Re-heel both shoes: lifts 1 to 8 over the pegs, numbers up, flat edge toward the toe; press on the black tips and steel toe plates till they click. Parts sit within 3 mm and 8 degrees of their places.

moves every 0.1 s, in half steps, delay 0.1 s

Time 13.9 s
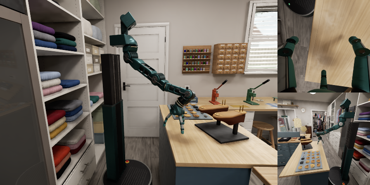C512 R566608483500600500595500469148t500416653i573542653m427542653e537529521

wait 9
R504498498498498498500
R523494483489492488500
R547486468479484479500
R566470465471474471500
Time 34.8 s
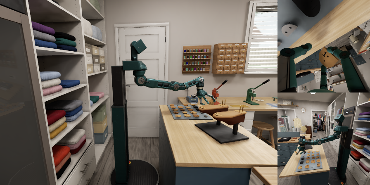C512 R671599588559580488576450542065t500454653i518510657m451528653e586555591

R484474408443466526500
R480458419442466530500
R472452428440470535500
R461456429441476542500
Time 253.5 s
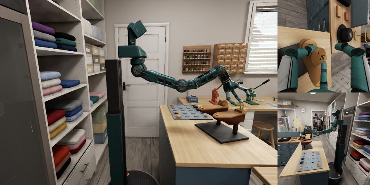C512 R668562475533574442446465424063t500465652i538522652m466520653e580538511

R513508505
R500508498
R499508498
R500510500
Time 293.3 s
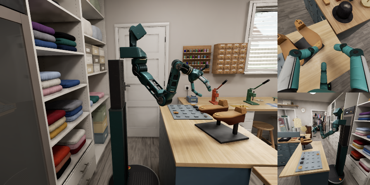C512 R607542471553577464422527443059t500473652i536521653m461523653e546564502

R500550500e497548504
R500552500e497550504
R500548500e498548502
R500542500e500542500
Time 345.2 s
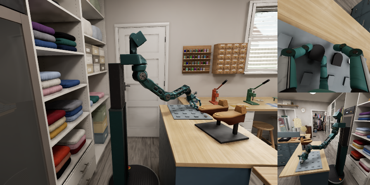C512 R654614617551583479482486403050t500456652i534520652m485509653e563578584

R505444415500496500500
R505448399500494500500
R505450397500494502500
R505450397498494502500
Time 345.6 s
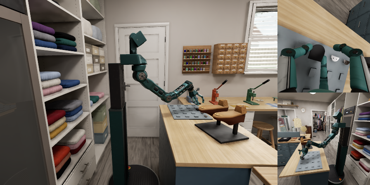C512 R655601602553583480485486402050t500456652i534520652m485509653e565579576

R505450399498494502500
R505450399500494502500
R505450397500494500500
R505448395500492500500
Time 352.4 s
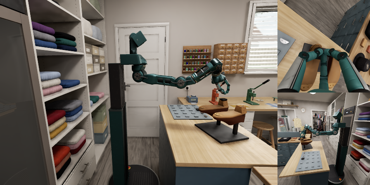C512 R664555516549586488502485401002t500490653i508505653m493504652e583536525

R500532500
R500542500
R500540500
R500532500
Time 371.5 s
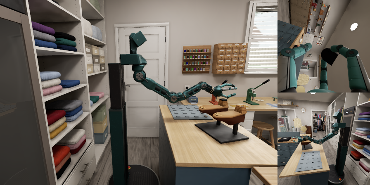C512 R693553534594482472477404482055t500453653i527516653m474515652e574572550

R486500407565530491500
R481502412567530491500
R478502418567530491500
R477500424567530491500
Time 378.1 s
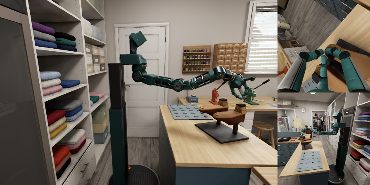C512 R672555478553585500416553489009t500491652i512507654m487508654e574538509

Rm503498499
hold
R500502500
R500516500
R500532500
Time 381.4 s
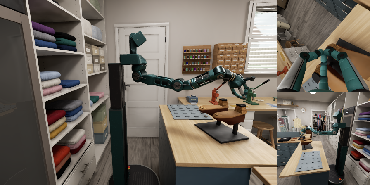C512 R672555478553585500416553489001t500491653i508505653m492505653e574538509

R492506531499498504500t500497497i505503494m495503494
R483512562500498508500t500487488i515509485m485509485
R479518590499496514500t500485486
R477518601498494518500t500485489i512507490m488507490
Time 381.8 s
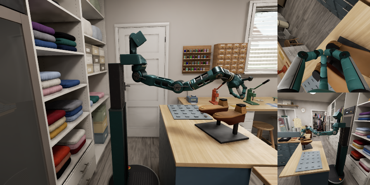C512 R670556484551586501414550488008t500488649i511506647m489506647e575544512

R476520607498494520500
R474520605497494522500
R474520605499492526500t500499499
R475520603499492526500
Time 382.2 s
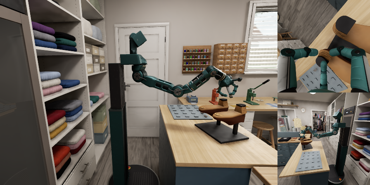C512 R665561505538592501409538484035t500474638i522513637m477513637e577553523

R477524603499492526500t500501499
R477532601499494526500
R479550590498494522500t500500499
R482570576498494518500
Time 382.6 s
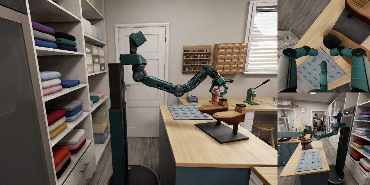C512 R659566527521598501404520479036t500474637i523513637m477513637e581555535

R485586564499496516500
R486592556500496512500
R486594556500496510500
R486592556500498510500
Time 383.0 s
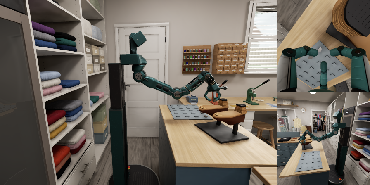C512 R655583541509600500404509475036t500474636i523513637m477513637e579563544

R486594556500498510500
R487592552498498508500
R488582549499498506500
R490568539499498504500
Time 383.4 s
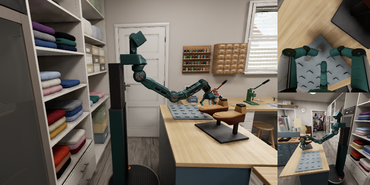C512 R652602553502600500404502473036t500474636i523513637m477513637e574572551

R493540523
hold
hold
hold
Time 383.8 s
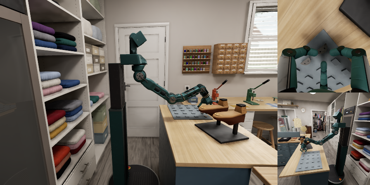C512 R651612559500600500404500472036t500474636i523513637m477513637e571576554

R500524500500502500500
R500546500
R500544500
R500526500
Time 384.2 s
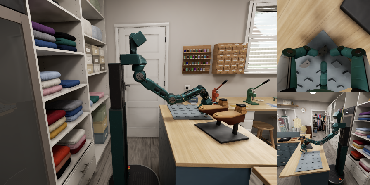C512 R651616559500600500404500473036t500474636i523513637m477513637e570577554

R500512500
R500508500
hold
R500502500
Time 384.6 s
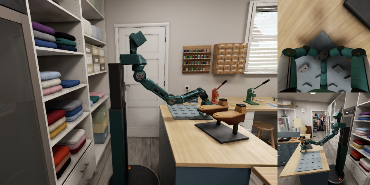C512 R651620558500600500404500473036t500474636i523513637m477513637e570578554

hold
hold
Rt500505500i495497500m505497500
hold
hold
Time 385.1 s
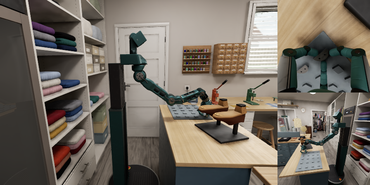C512 R651621558500600500404500473034t500475636i522513637m478513637e570578554

Rt500503500i495497500m505497500
Rt500503500i495497500m505497500
Rt500500499i498499498m502499498
Rt500503497i494496495m507496495
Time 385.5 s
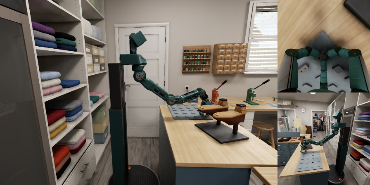C512 R651620559500600500404500473025t500479637i517510638m482510638e570578554

Rt500506494i490494491m511494491
Rt500508495m511493492
hold
Ri491495495m511493492
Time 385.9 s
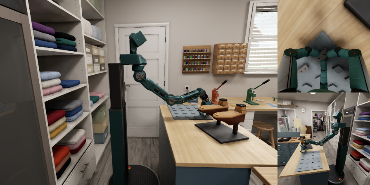C512 R651621558500600500404500473024t500478636i516509635m482510637e570578554

Rm511493492
Rm511493492
hold
hold
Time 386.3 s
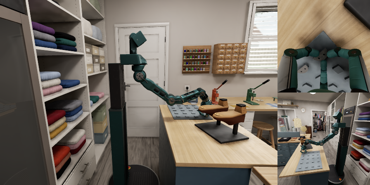C512 R651621558500600500404500473024t500478636i516509635m482510637e570578554

R499470496
R496440489
R492418470502500500500i492495495m511492492
R485412454i492495495m511492492
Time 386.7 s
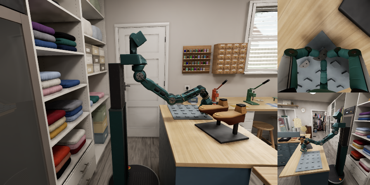C512 R650613557500600500404500473024t500478636i516509635m482510637e571577553

R483410443502498500500t500508495m511492492
R482410441500496500500m511492492
R482414439502496500500i492495496m511492492
R480416437502496500500i492495496m511492492
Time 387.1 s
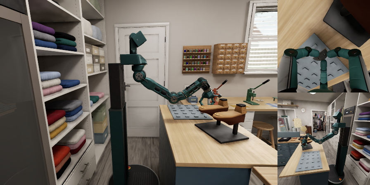C512 R647594545501600501404501472024t500478636i516509635m482510637e574572547

R480424430502494502500i493494496m511491492
R477432424502494502500i493494495m511491491
R473452415502494500500i493494495m510491491
R469472404502492498500i493494495m510491491
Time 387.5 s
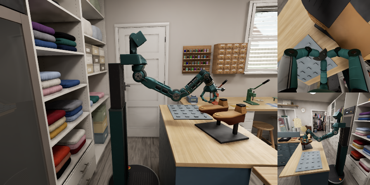C512 R642578530500600502405501468024t500478636i516509636m482510637e577565537

R470488400502490500500i493494495m510491491
R468496397504490501500i493494495m510491491
R468500397504492501500i493494496m510491492
R468500397504492501500i493494496m510491492
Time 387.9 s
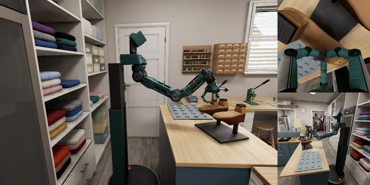C512 R635576509500600505408502462024t500478636i516509636m482510637e574561523

R468500399502492500500i493494496m510490491
R468500399502492498500i493494495m510490491
R470500400502492498500i493494495m510490491
R470502400502494498500t500508494i493494496m510490491
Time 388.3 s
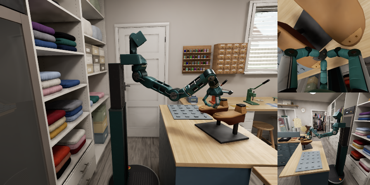C512 R629576488500600507410503456024t500478636i516509636m482510637e568557509

R473506413500496500500i493494496m510490491
R478510430500496500500i494494496m510490491
R488508461i494494496m510490491
Ri494494496m510490491
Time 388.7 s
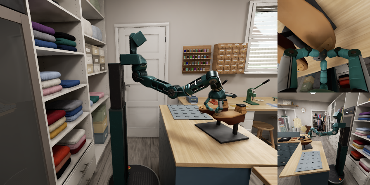C512 R623578471500600508412504453024t500478636i516509636m482510637e564549499

R500500500t500509494i494494496m510490491
Ri494494496m510490491
R502500498i494494496m510490491
R513504488496500501500i494494496m510490491
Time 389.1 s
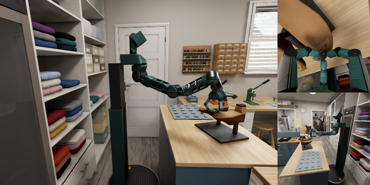C512 R623578470500600508412504453024t500478636i516509636m482510637e563548498

R522508480494500501500i494494496m510490490
R519508486i494494496m510489490
R507510495i494494497m510489491
R500508500i495494497m510489491
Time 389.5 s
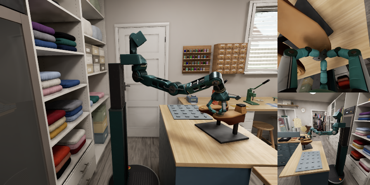C512 R626579467500600505412502453024t500478636i516509636m482510636e565543498

R500508500i495494497m510489491
R500508500i495494496m510489491
R500508500i495494496m510489491
R500506500i495494496m510489491
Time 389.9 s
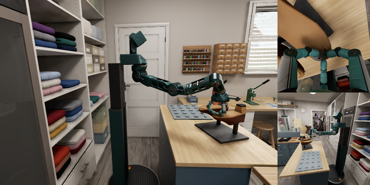C512 R626581467500600505412502453024t500478636i516509636m482510636e564544498

Ri495494497m510489491
Ri495494497m510489491
Ri495494497m510489491
Rt500506496i496496498m508492493
Rt500502499i499498500m503497498
Rt500499500i501500500m499500500
Ri501501500m499501500
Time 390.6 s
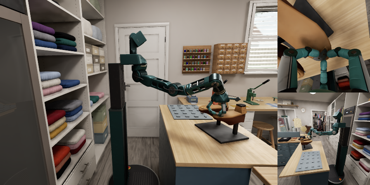C512 R626582467500600505412502453024t500478636i516509636m482510636e564545498

Rt500498500i502501500m498501500
Rt500497500i503501500m497502500
Rt500494500i507504500m494503500
Ri510506501m494504500
Ri510506501
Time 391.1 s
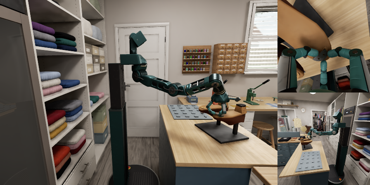C512 R626582467500600505412502453028t500475636i518510635m480511636e564545498

Ri505503501
Ri501500500
Rt500500501i498499500
hold
hold
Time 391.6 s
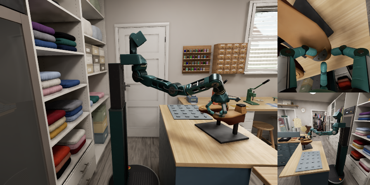C512 R626582467500600505412502453042t500471636i526515636m475515637e564545498

hold
R500494502t500505500i496498500m504497500
R500488502
R500484500i496498500
R500482500t500503500i496498500m504497500
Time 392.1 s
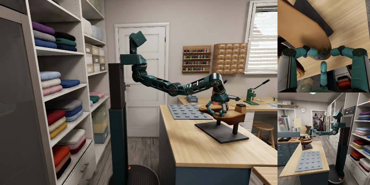C512 R626581467500600505412502453035t500475637i523513636m477513637e564544498

R500482500t500503500i496498500m504497500
R502484500t500503500i496498500m504497500
R503490507494508501500t500503500i496498500m505497500
R503496513490516500500t500504500i496498500m504497500
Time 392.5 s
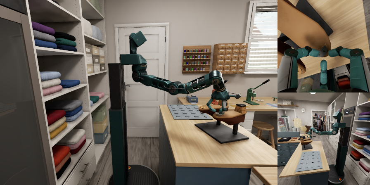C512 R626577467500600505412502453026t500478637i519511636m482511637e565542498

R502502511492512500500t500504500i496498500m504497500
R501504504t500504500i496497500m505497500
R500504500t500504500i496497500m505497500
R500506498t500504500i496497500m505497500
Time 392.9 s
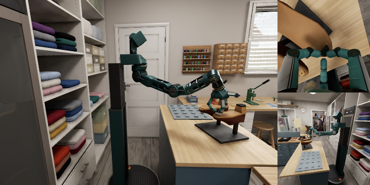C512 R627577469500600500408500460016t500483637i515508637m487508637e565547500

R500506498t500505500i496497500m505497500
R500506500t500505500i496497500m505497500
R500504502t500505500i496497500m505497500
R500504502t500505500i495497500
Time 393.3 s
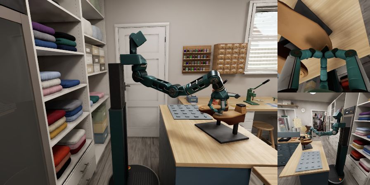C512 R627578468500600500409500460004t500488637i510506637m492504637e565548500

R500504500t500505499
R500506500t500501499i498499499m502499498
R500510500t500503497i496497496m505497496
R500514500
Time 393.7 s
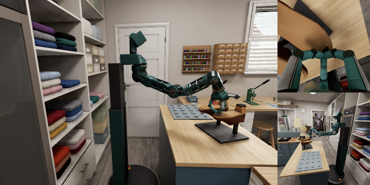C512 R627579468500600500409500460000t500492638i508504638m494504638e565549501

R500514500
R500518500
R500524500t500503499
R500530500
